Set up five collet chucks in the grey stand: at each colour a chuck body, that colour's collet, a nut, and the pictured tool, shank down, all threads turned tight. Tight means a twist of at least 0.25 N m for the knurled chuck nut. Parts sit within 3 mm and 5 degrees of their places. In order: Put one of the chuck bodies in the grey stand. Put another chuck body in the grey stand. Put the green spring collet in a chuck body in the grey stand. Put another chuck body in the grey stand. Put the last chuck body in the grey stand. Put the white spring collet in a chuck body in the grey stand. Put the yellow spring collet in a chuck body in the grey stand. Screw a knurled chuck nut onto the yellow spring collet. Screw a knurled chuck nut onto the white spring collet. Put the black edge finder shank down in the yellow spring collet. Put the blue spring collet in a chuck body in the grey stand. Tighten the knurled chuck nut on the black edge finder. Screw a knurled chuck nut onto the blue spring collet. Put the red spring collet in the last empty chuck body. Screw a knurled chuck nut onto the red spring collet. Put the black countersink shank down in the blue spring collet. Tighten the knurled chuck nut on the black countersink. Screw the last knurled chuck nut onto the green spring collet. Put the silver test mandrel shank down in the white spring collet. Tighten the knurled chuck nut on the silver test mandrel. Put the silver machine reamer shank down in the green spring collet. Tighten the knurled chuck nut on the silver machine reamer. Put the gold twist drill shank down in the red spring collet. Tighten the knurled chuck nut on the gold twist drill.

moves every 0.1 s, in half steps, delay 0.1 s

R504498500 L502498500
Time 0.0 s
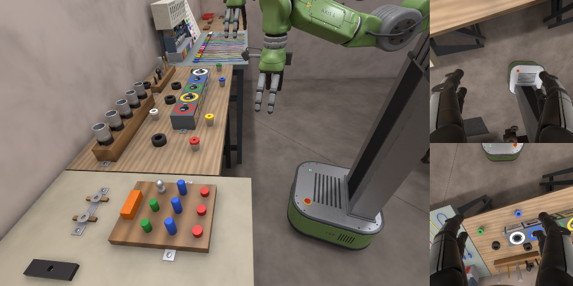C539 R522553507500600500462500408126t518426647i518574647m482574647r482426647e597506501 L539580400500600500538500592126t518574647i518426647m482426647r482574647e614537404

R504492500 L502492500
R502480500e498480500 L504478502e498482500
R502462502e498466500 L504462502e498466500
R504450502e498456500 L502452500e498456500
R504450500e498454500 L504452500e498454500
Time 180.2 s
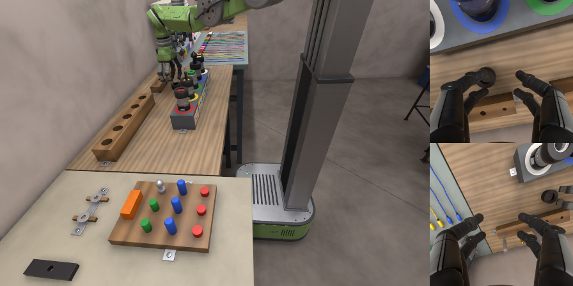C539 R456568543500600499461499408060t519462647i518537646m482537646r482462646e525527515 L445596490501600499469499405048t519532646i518468646m482468646r482532646e503521441

L508514528502476502500
R502496494
hold
L502500496
hold
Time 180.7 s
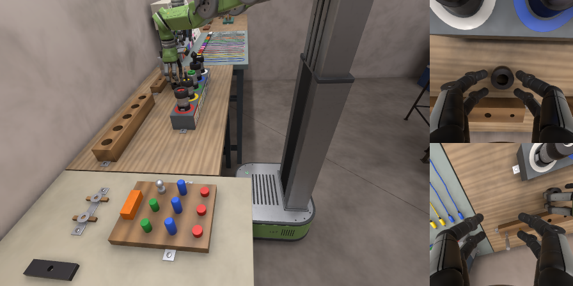C539 R456568545500600500461500408060t519462647i518537646m482537646r482462646e524527515 L446600498500600500489500401048t519532646i518468646m482468646r482532646e501518446

hold
hold
hold
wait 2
L502498496
R502498496 L502498494
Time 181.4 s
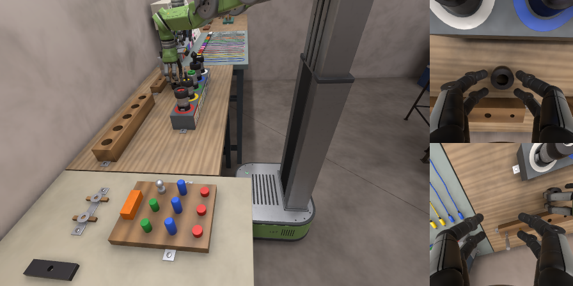C539 R456568545500600500461500408060t519462647i518537646m482537646r482462646e524527515 L446600498500600500489500401048t519532646i518468646m482468646r482532646e501518446

hold
R502498496
hold
hold
L500516498
R502498498500498500500 L498534498t500498500i500502500m500502500r500498500
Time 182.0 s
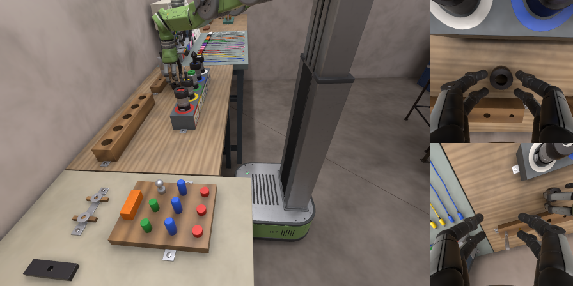C539 R456568544500600500461500408060t519462647i518537646m482537646r482462646e524527515 L446600498500600500489500401048t519532646i518468646m482468646r482532646e501518446

L500538496t500492500i500508500m500508500r500492500
L500526498t500499500i500502500m500502500r500498500
L502514498t500493499i500510498m500510498r500490498
Lt499500500i500499500m500503500r500497500
Lt500501501m500504501r500496501
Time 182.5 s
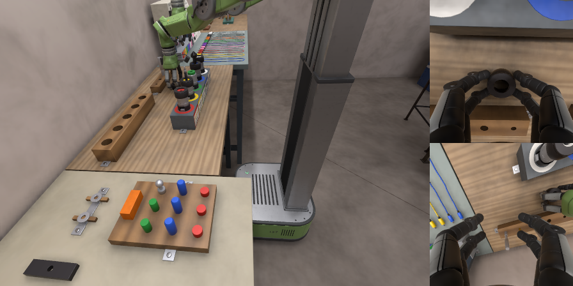C539 R455568545500600500461500408060t519462647i518537646m482537646r482462646e524527515 L445607498500600500489500401039t519528646i518473646m482474646r482527646e499519448

Lt500497500i500505500m500504500r500496500
Lt500490497i500514496m500513496r500487496
L502496498i500513497m500512496r500488496
L502478498500498500500t500490497i500514496m500513496r500487496
R500498496500496500500 L502456494500492500500t500490497i500515496m500514496r500486496
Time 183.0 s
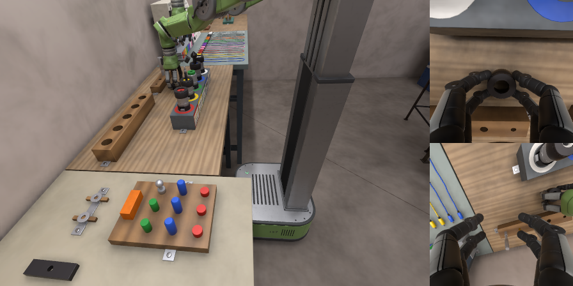C539 R456568544500600500462500408060t519462647i518537646m482537646r482462646e524527515 L445607498500600500489500401034t519525646i518475646m482477646r482523646e499519448

R487500483502472500500 L503446478500468500500t500489497i500516495m500515495r500485495
R472504469502446500500 L506446460500440500500t500488496i500518494m500516494r500484494
R457508454504422500500 L509444443500418500500t500486495i500520493m500518493r500481493
R449508449504408500500t500503500i500497500m500497500r500503500 L511442435500404500500t499485495i500521493m500520493r500480493
R445510447504400498500t500508500i500492500m500492500r500508500 L515442435500396498500
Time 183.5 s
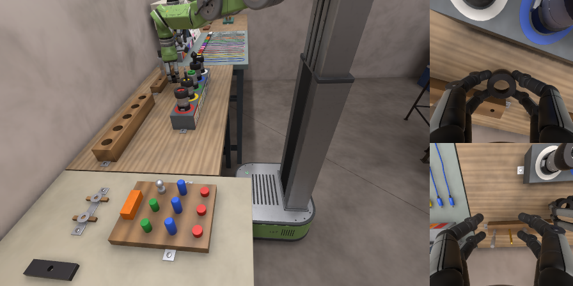C539 R450569540500600501495501400060t519462647i518537646m482537646r482462646e521526514 L446595491499600500526500404033t519525646i518476646m482478646r482523646e504518440

R445510447506400498500t500512500i500488500m500488500r500512500 L521442437500394498500m500519493
R445510447506400498500t500502500i500497500m500497500r500503500 L529442440500396498500
R447510449504400496500t500508498i500489498m500489498r500511498 L537442442498396500500
R447508449504402496500t500503500i500497500m500497500r500503500 L541442446498394498500e542486460
R449508451504408496500t500505499i500495499m500494499r500505499 L545444451500394498500e542504464
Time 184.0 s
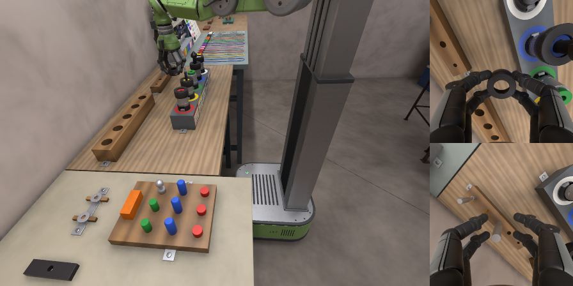C539 R435572526501600506575503434042t519470646i518528646m482529646r482471646e510521510 L452580475499600500593501464033t519525646i518476646m482478646r482522646e514513428

R458506458502424496500t500509498i500487497m500487497r500512497 L550452457500396498500
R470504470502444496500t500501500i500498500m500498500r500502500 L554462461498398498500
R485502483502468500500t500498501i500503501m500504501r500497501 L556476467498400498500
L557490475500404498500
L551504481500420498500
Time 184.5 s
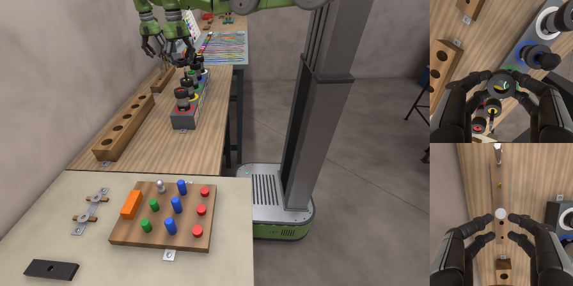C539 R425574517502600509599500488028t519477646i518521645m482521645r482478645e502517506 L464569465499600500585500552033t519525646i518476646m482478646r482522646e526514418

Rr500499501 L539512488500438498500
L524512493498464498500
Le498546502
Le494542504
R502498500 Le494544504
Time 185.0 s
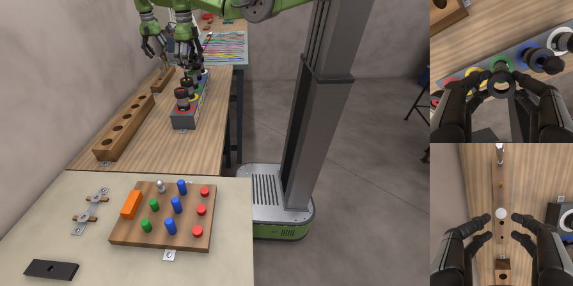C539 R425574517501600509599500489034t519475646i518525646m482525646r482475647e502517506 L472571462500600500552500585033t519525646i518476646m482478646r482522646e532517414

L502498498
Le494544502
hold
Li500522492
hold
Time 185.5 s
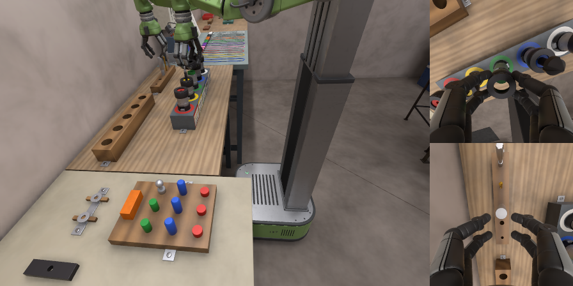C539 R425574517500600509599501489034t519475646i518525646m482525646r482475647e502517506 L472571462500600500553500585033t519525646i518476646m482478646r482522646e532517414

hold
R502500500 L502500500
R502500502 L502500502
Le494544504
hold
Le496544504
Le496544504
hold
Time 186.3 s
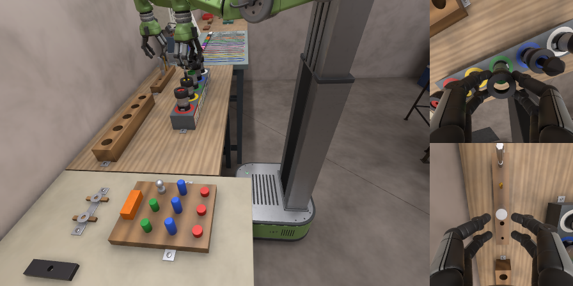C539 R425574518501600509599500489034t519475646i518525646m482525646r482475647e502517506 L472571462500600500553500585033t519525646i518476646m482478646r482522646e532517415

hold
R504520498e498498500 L502512496e500518498
R504546496e500496500 L504524496e502532498
R504566496e500496498 L504530496e502532498
R502570498500500500500t500502500i500498500m500498500r500503500e498494500 L502524498e500524500
R502560498t500508500i500493500m500492500r500509500 L502520498
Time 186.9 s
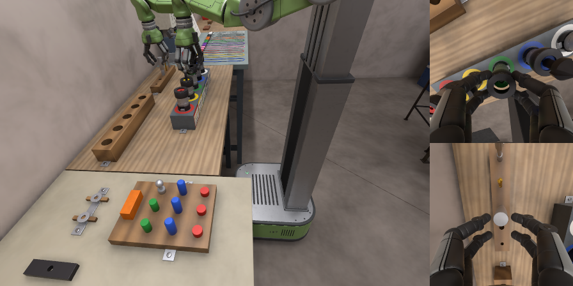C539 R425585517501600509599500489034t519475646i518525646m482525646r482475647e502517506 L472576462500600500553500585033t519525646i518476646m482478646r482522646e532522414

R502540498t500511500i500489500m500489500r500512500 L502516500500506502500
R500516500t500510500i500490500m500490500r500505500 L502508500502546502500
R504504500t500499500i500496500m500496500r500506500 L502502500500588500500
Rt500502499i500498499r500502499 L502502500500612500500
Rt500508497i500489496m500493497r500511496 L502502500500616500500
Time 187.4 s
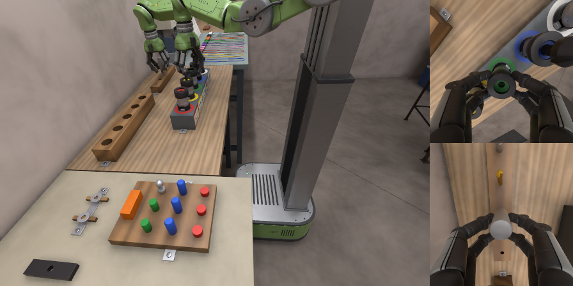C539 R425592517501600509599500489021t519481647i518518647m482515646r482485647e501518506 L472578462500600500583500557033t519525646i518476646m482478646r482522646e533525414

Rt500516494i500482493m500484493r500518492 L504500500500616500500
Rt500518492i500477490m500480490r500521490 L504500500498616500500
Rt500517493m500486493r500514493 L504500500498616500500
Rt500517493i500476490m500487494r500512494 L504500500500616500500
L504500500500616500500
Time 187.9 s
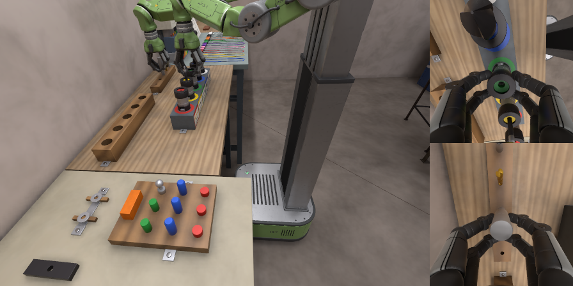C539 R425592517501600509599500489017t519484646i518517646m482507643r482496642e501518506 L472578462500600500590500457033t519525646i518476646m482478646r482522646e532529414

R504494500 L504500500500616500500
R502476500 L506500500498616500500
R502454500 L506500498498616500500
R504434498500498500500 L506500498500616500500
R512430495500494500500 L506500498500616500500
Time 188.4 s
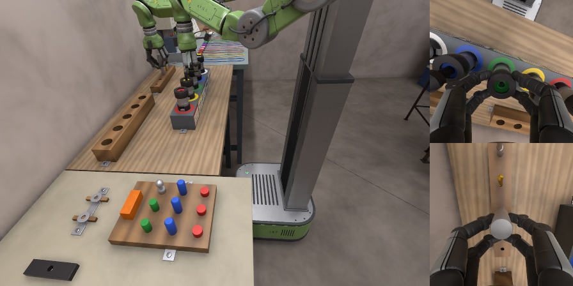C539 R425587517501600509599500489017t519484646i518517647m482507643r482496643e502516506 L472578462500600500509500400033t519525646i518476646m482478646r482522646e531533415

R528436490498484500500 L506500498500616500500
R545450488498472500500 L504500498500616500500
R567458484500458498500 L504500496498616500500
R585456479500446498500 L506500496498616500500
R595454477498438498500 L504500496500616500500e498508502
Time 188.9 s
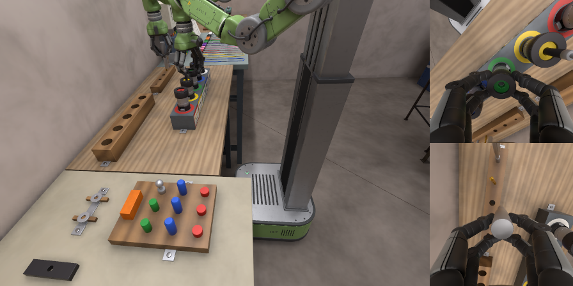C539 R436573515499600508599500513017t519484646i518517647m482507643r482496643e512513505 L472579462500600500418500442033t519525646i518476646m482478646r482522646e530537416

R599454477500434500500 L504500496500616500500
R601454475500434500500 L504500496500616502500
R601456475500434498500e580562494 L504500496500616502500e500498500
R597456475502436498500e574548494 L502500496500616500500e502490498
R593460475502438498500e576520496 L502500496500616500500e500490500
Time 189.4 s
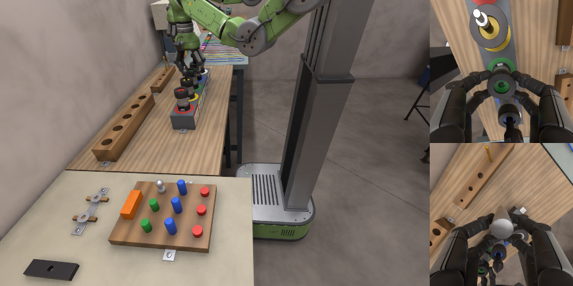C539 R461562509494600505576502565017t519484646i518517647m482507643r482496643e537518503 L472579462500600500409500542033t519525646i518476646m482478645r482523646e530539416

R585468477502442498500e574504496 L502500496500616500500e500494498
R577482480502448500500 L502500496500608502500
R563492485502458500500 L502498496500570502500
R547496487502468498500 L502498498500528500500e496514504
R526498493500482498500
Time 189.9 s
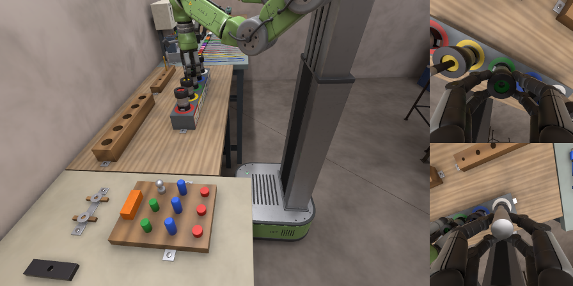C539 R480556505491600503539501592017t519484646i518517647m482507643r482496643e556521502 L472579462500600500469500595033t519525646i518476646m482478645r482523646e530538416

hold
hold
hold
hold
R504498498 Li500522491m500518494r500482494
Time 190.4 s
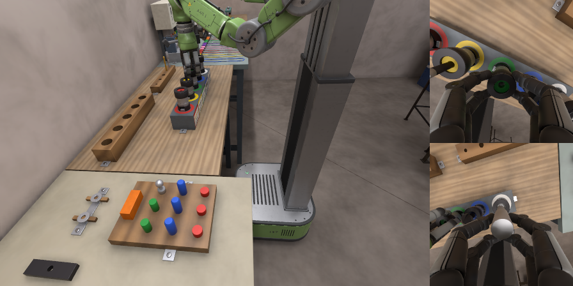C539 R482556504492600502535501594017t519484646i518517647m482507643r482496643e559521502 L472579462500600500470500595033t519525646i518476646m482478645r482522646e530540416

R504500496504500502500
R506502496506500502500
R504504498
R504506498
R502508498
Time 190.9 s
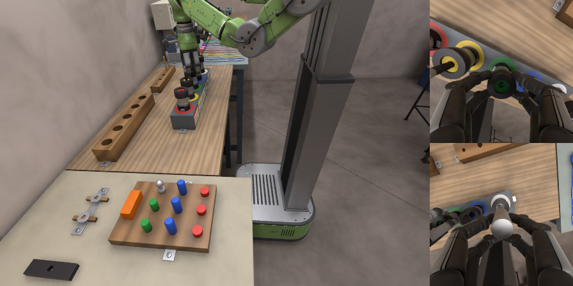C539 R482558504491600505535498594017t519484646i518517647m482507643r482496643e560522502 L472579462500600500470500595033t519525646i518476645m482478646r482523646e530540416

R502508498
R502508498
R504506498502500502500
R504506498i500475488
R504508498
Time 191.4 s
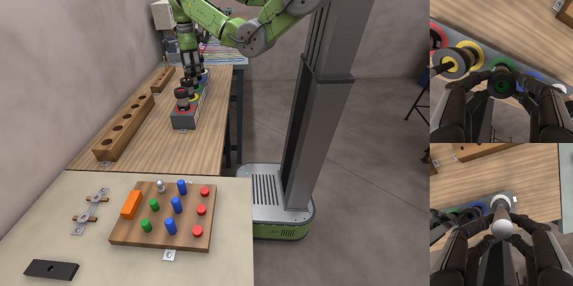C539 R482560504491599506535498594017t519484646i518517647m482507643r482496643e560523502 L472579462500600500470500595033t519525646i518476645m482478646r482523646e530540416

R502508500
R502506500
hold
R502500498
R502498498
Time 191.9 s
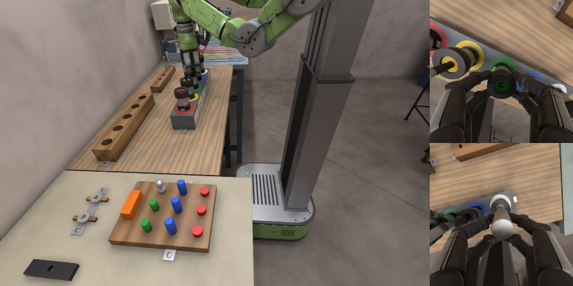C539 R482563504491599506535498594017t519484646i518517647m482507643r482496643e561525503 L472579462500600500470500595033t519525646i518476645m482478646r482523646e530540416

hold
R502498498
R502510498
R504524500
R504530500
R502528498500500500500t500512495i500481492m500490495r500509495
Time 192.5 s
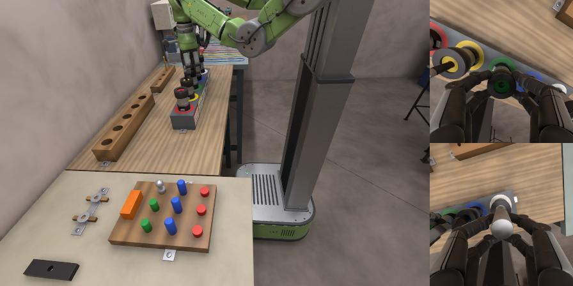C539 R482566504491599506535498594017t519484646i518517647m482507643r482496643e561527503 L472579462500600500470500595033t519525646i518476645m482478646r482523646e530540416

R502516498t500504499i500493498m500497499r500503499
Rt500499500i500501500m500501500r500499500
Rt500499500i500501500m500501500r500499500
R502500500500498500500t500498500i500502500m500502500r500498500
R498506502500490498500t500498500i500502500m500502500r500498500
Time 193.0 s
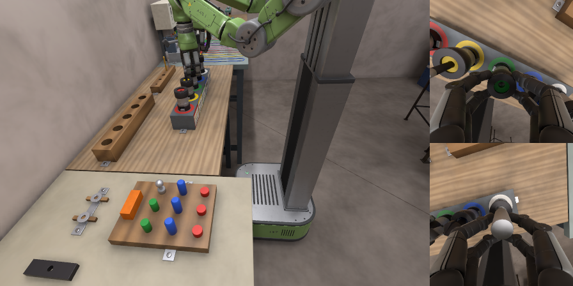C539 R482569504491599506535498594021t519482647i518519647m482508643r482494643e561529503 L472579462500600500470500595033t519525646i518476645m482478646r482523646e530540416

R492510504498480494500t500495500i500505500m500508501r500492501
R486512507495476490500t500490499i500510499m500516502r500482502
R482512507495474488500t500489500i500510500m500518503r500479503
R482512505495474490500m500514502
R486512503496474494500m500509501r500490501
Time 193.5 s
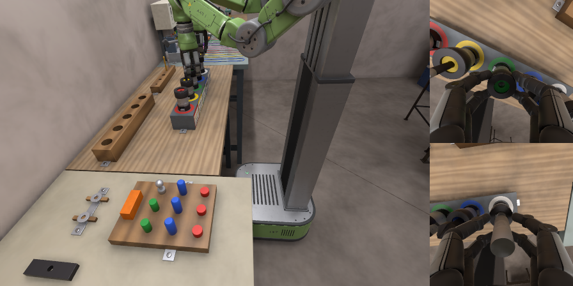C539 R479572505497600502519499598039t519472646i518527647m482522645r482479645e556527502 L472579462500600500470500595033t519525646i518476645m482478646r482523646e530540416

R494514500498474498500
R500518500500474500500
R502516500500474500500
R502512498500476500500t500503500i500496500m500498501r500502501
R502506498500484502500t500505500i500494500m500496501r500504501
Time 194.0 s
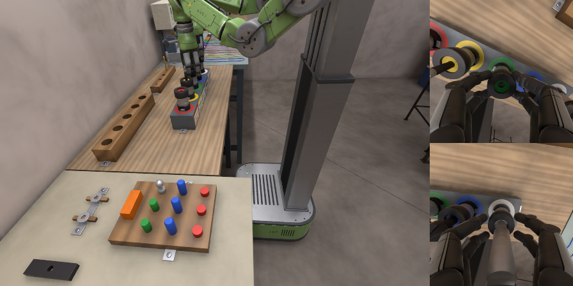C539 R477576506500600500495500600046t519469647i518531647m482530646r482470646e553527502 L472579462500600500470500595033t519525646i518476645m482478646r482523646e530540416

R502500498500492502500t500505500
R502498500500496500500t500505500i500494500m500494500r500505500
Rt500502500i500498500m500497500r500503500
Rt500505499i500491498m500492498r500507498
Rt500508498i500488496m500490497r500510497
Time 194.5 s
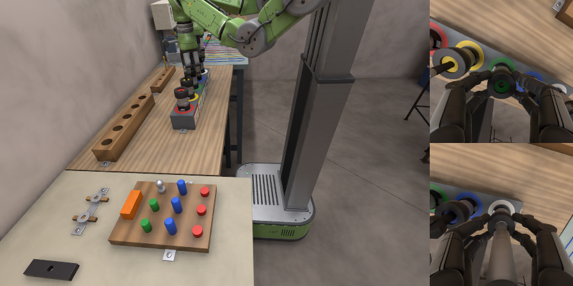C539 R477577506500600500487500599036t519474647i518526647m482525647r482475647e553527502 L472579462500600500470500595033t519525646i518476645m482478646r482523646e530540416

R502498498500502500500t500511496i500483494m500486495r500514495
R502500498500516500500t500516494i500476491m500479492r500521492
R502500498500534500500t499518493i500474490m500477491r500522491
R502500498500566500500r500522492
R502498498500592500500r500521492
R502498500500606500500t500518493i500473489m500476490r500523491
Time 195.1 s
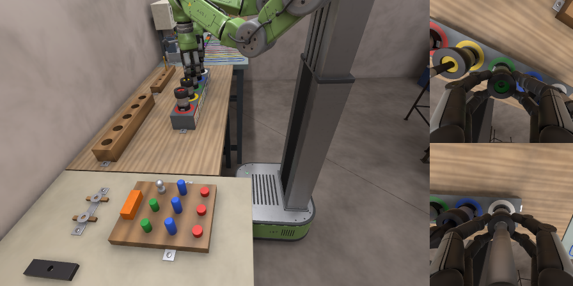C539 R477578506500600500512500599033t519476646i518524646m482523646r482478645e553529502 L472579462500600500470500595033t519525646i518476645m482478646r482523646e530540416

R502498500500608500500t500521492i500469487m500473489r500526490
R502498500500608500500t500523491i500467485m500470487r500529488
R502498500500608500500t499524490i500465484m500469486r500531486
R502498500500610500500i500466484
R502498500500610500500
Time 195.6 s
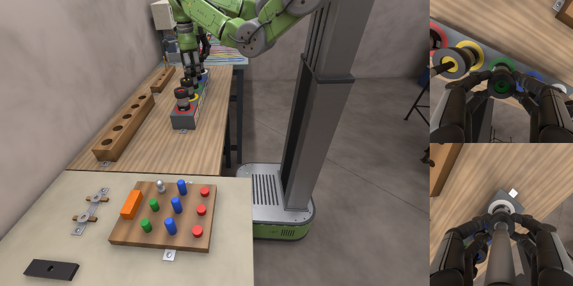C539 R477578505500600499588501547032t520476646i518523646m482522646r482478645e552534502 L472579462500600500470500595033t519525646i518476645m482478646r482523646e530540416

R502498500500608498500
R504498500500608498500e494506500
R504498500500608500500e500498500
R504498500500610500500e500496500
R504498500500610500500
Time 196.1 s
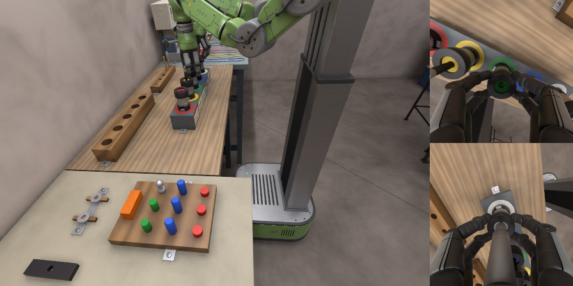C539 R477578505500600500588500453032t519476646i518523646m482522646r482478645e551537502 L472579462500600500470500595033t519525646i518476645m482478646r482523646e530539416

R504498500500608498500e498500500
R504498500500608498500e500496500
R504498500500606500500
R506498500500590500500
R506498498500572500500
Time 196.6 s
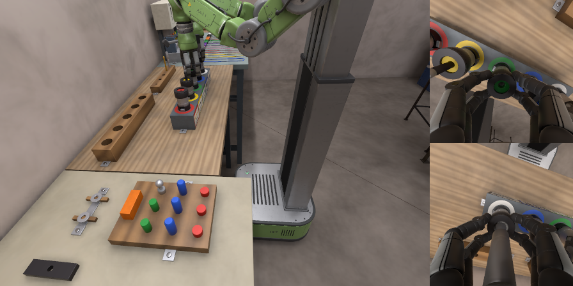C539 R477578506500600500511500401031t519476646i518523646m482522646r482478645e551538502 L472579462500600500470500595033t519525646i518476645m482478646r482523646e530539416

R504498498500564500500
R504498498500562500500
R504498498498562498500
R504498498498560498500
R504498498500560500500
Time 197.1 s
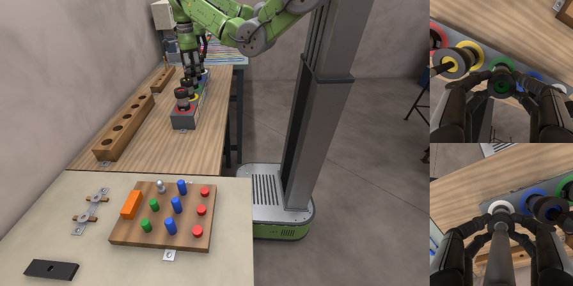C539 R477578506500600500449500414031t519476646i518523646m482522645r482478645e549541503 L472579462500600500470500595033t519525646i518476645m482478646r482523646e530539416

R506498498500560500500
R506496498500562500500
R504498498500564500500
R504498498500564500500
R506496498498562500500
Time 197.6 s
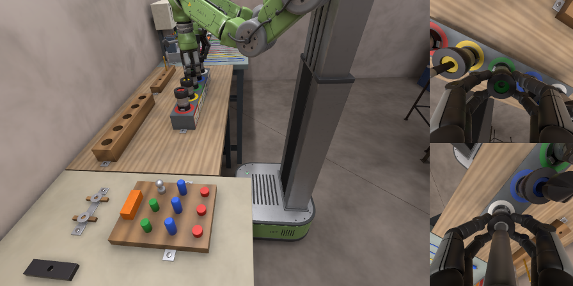C539 R477578506500600500416500446031t519476646i518523646m482522646r482478645e549543503 L472579462500600500470500595033t519525646i518476645m482478646r482523646e530539416

R504498498500488500500i501465484m501471487r501528487
Ri501464484m501473488r501525489
hold
R504500494
hold
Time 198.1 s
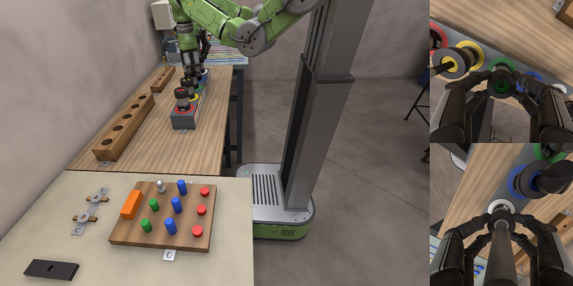C539 R477578506499600501413500451035t520475646i518526646m482519645r482482645e549543503 L472579462500600500470500595033t519525646i518476645m482478646r482523646e530539416

hold
R502498498500500500500
Ri501463483m501475489r501523489
hold
hold
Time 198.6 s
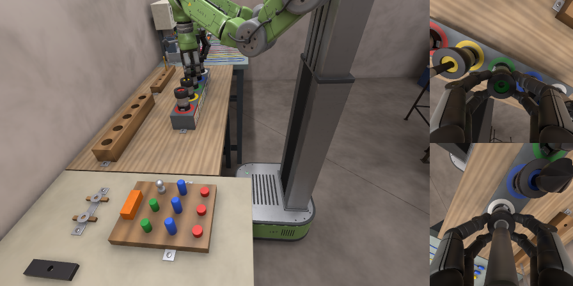C539 R476578506499600501412500452035t520475646i518526646m482518645r482482645e549543503 L472579462500600500469500595033t519525646i518476645m482478646r482523646e530539416

R502498498500500500500
Rt498525489i501463483m501475489r501523489
Ri501463483m501475489r501523489
Ri501463483m501475489r501523489
Rt499523491i501466485m501478490r501521491 Lt500487495i500521492m500516495r500483494
R504498496500496500500t499511497i501484496m501490497r501510497 L502498498500502500500t500494498i500510497m500507498r500492498
R506498494498494500500t500499500i500500501m500500501r500500501 L502498498500504500500t500501500i500500501m500500501r500500501
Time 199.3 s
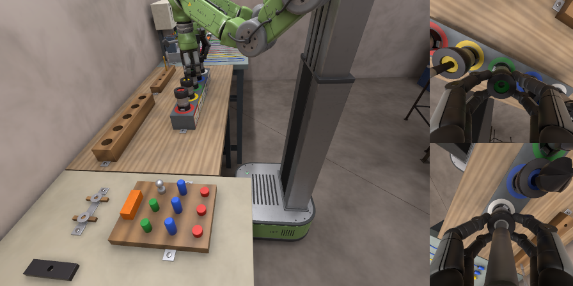C539 R476578506500600501412500452035t520475646i518526646m482518645r482482645e549542503 L472579462500600500470500595033t519525646i518476645m482478646r482523646e530539416

R506498492498494500500i500501500m500501500r500499500 L502494498i500499500m500499500r500501500
R508496492498496498500t500498500i500501500m500501500r500499500 L502488498t500502500i500499500m500499500r500501500
R508494492500472498500t500498500i500501499m500501499r500499499 L502490498500468500500t500502500i500499499m500498499r500502499
R506490494500440500500t500497499i500503499m500503499r500497499 L502492498500422500500t500502500i500498499m500498499r500502499
R504488496500418500500t499495500i500504499m500508500r500491500 L502496498500392500500
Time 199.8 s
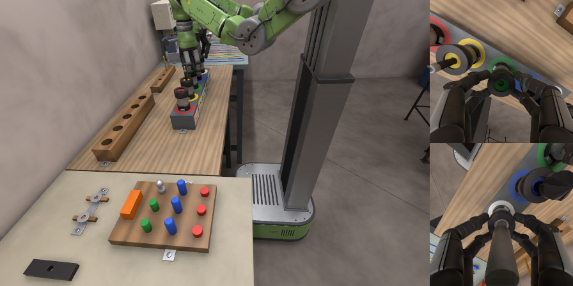C539 R477577506500600500421500439041t520472646i518529647m482523646r482478646e549541503 L472577462500600500457500590039t519528646i518473646m482474646r482526646e530538416

R504486496500412500500t499498500m500509500r500490500 L502498498500386500500i500499500
R492482498500426500500i500501501m500509501r500491501 L502500498500384500500
R474478505500448500500t499501501m500504501r500496501 L502500500500384500500i500501500
R455480512500454500500m500500501r500500501 L502500500500384500500
R441490517500448502500i500498499m500499500r500501500 L500500500500384500500
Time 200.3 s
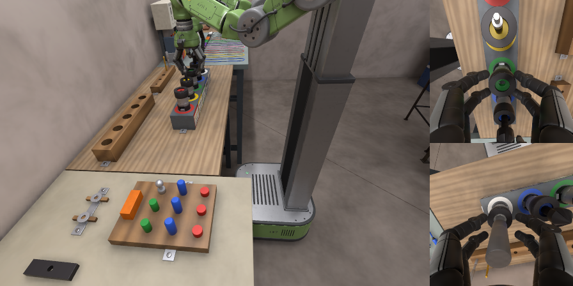C539 R474573506501600500471500404047t519469646i518532647m482533647r482467647e547536503 L472577462500600500400500509041t519529646i518472645m482473645r482527646e531532415

R429500526500434502500t500505500i500493499m500494500r500506500 L502500498500384500500e504488498
R418504535500422502500t500511500i500489500m500489500r500511500 L502498498500384500500
R412506545500414502500t500503499i500496499m500496499r500504499 L504498498500384500500
R415506555500412502500t500501500i500499500m500499500r500501500 L502498500500386500500
R419506562500412502500t500503500i500497500m500497500r500503500 L502500500500386500500m500501500
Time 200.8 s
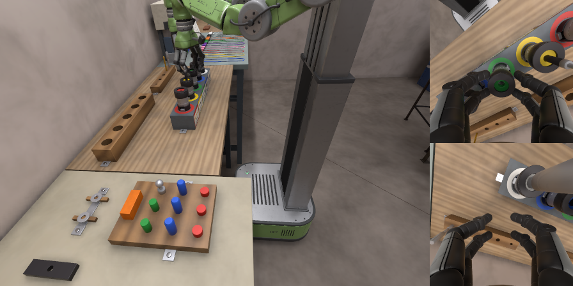C539 R453573515501600499536499407032t519476646i518524646m482525646r482475646e529530505 L472577462500600500442500418040t519529646i518473645m482473645r482527646e532528415

R426506568500412504500 L502500500500384500500
R432506574500412504500i500496500m500495500r500505500 L504500498500384500500e502488498
R436506580500412504500t500503499i500497499m500496499r500504499 L502498498500384500500m500500501e500498500
R446506579502434504500t500509497i500488496m500488496r500512496 L502498498500384500500
R456506576502464504500t500499500i500499500m500499500r500501500 L502498500500384500500
